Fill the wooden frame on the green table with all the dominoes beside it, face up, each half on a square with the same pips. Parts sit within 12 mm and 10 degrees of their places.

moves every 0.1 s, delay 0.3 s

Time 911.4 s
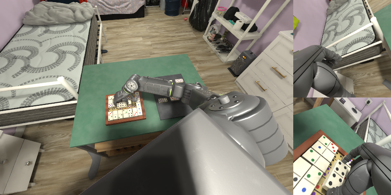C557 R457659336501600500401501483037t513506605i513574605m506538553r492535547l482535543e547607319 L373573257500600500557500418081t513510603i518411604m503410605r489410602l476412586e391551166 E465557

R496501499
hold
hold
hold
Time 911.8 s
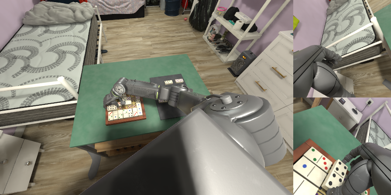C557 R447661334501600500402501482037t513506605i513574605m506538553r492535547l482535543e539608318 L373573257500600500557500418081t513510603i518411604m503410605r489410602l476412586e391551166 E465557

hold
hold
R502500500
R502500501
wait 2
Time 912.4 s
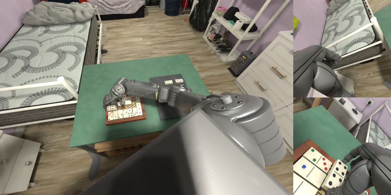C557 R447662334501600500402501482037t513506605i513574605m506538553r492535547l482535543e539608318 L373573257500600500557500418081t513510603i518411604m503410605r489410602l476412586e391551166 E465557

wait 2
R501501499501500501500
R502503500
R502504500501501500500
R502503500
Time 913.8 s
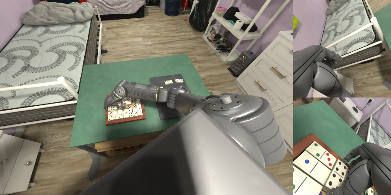C557 R447667334501600501401501483040t513504605i513575605m506538553r492535547l482535543e538609316 L373573257500600500557500418081t513510603i518411604m503410605r489410602l476412586e391551166 E465557

Rm500499503r500500502l500499502
R502498500t500498500m500499506r500499505l500499504
R502486500m500499506
R503474500t500499500m500500505e507491510
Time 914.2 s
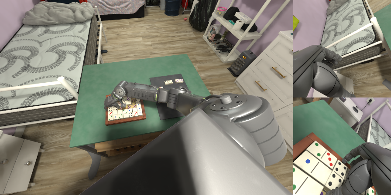C557 R447667334501600501401501483044t513501605i513578605m506537554r492535548l482534543e538609316 L373573257500600500557500418081t513510603i518411604m503410605r489410602l476412586e391551166 E465557

R513472503m500500504r500500502l500500501
R526479506498500500500r500500503l501499503
R546489510497500500500
R560494514495500500500
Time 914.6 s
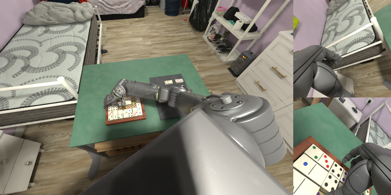C557 R448661334500600501401501483045t513500605i513578605m506537561r492534553l482533547e541607319 L373573257500600500557500418081t513510603i518411604m503410605r489410602l476412586e391551166 E465557

R569497516495501499500
R571499517495501499500
R572501517495501499500
R572503517495501499500
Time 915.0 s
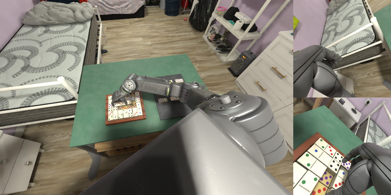C557 R466658338501600497401500483045t513500605i513578605m506537562r492534555l482532550e557604320 L373573257500600500557500418081t513510603i518411604m503410605r489410602l476412586e391551165 E465557

R572505517494501499500
R572506516494501499500
R572507516495501499500
R571507516495500499500
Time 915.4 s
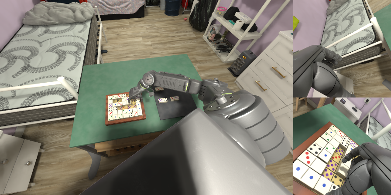C557 R494659345502600490401500485045t513500605i513578605m506537562r492534555l482532550e575597319 L373573257500600500557500418081t513510603i518411604m503410605r489410602l476412586e390551166 E465557

R567510516495500499500
R562512515496501499500
R551514512497501499500
R539513508497501500500
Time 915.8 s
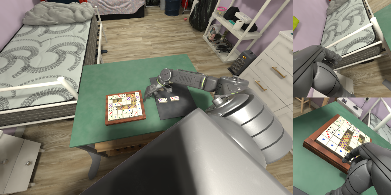C557 R517662351502599484401500485045t513500605i513578605m506537562r492534555l482532550e586591316 L373573257500600500557500418081t513510603i518411604m503410605r489410602l476412586e390551166 E465557

R523509504498500500500
hold
hold
hold
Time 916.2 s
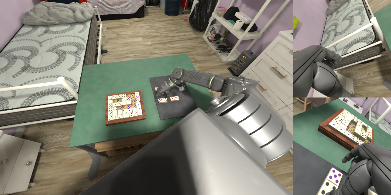C557 R530666354502598481401499487045t513500605i513578605m506537562r492534555l482532550e589590314 L373573257500600500557500418081t513510603i518411604m503410605r489410602l476412586e390550166 E465557

hold
hold
hold
R500500499
hold
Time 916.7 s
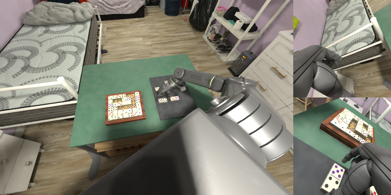C557 R530666353502598481401500486045t513500605i513578605m506537562r492534555l482532550e589590314 L373573257500600500557500418081t513510603i518411604m503410605r489410602l476412586e390550166 E465557

hold
R500506499
R500512498500500499500t500502500i500498500
R500513498t500504500i500495500
R500509499
Rt500503500i500496500
Rt500503500i500496500
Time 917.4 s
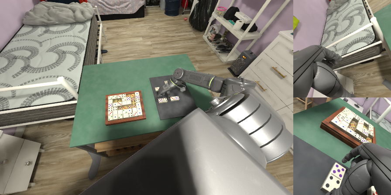C557 R530669353503598481401500486042t513501605i513576605m506537562r492534555l482532550e587592313 L373573257500600500557500418081t513510603i518411604m503410605r489410602l476412586e390550166 E465557

R500500499t499500500i500498500
Rt500505500i500494500m500500499r500500499
Rt500510500i500490500m500500497r500500497l500500498
R500497499t501512500i501488500
R500483499t501513500i501487500m500500497l501500498
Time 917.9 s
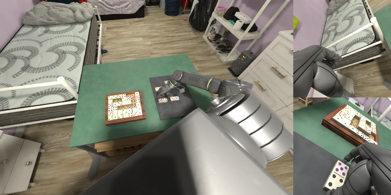C557 R530670353503598481401501486039t513504605i513573605m506537562r492534555l482532550e587593313 L373573257500600500557500418081t513510603i518411604m503410605r489410602l476412586e390550166 E465557

R499468500500501500500m500500497r500500498l501501498
R493465500500508500500r500500498e516476503
R483473499500516500500m500500497r500500498l500500498
R470483498500527500500
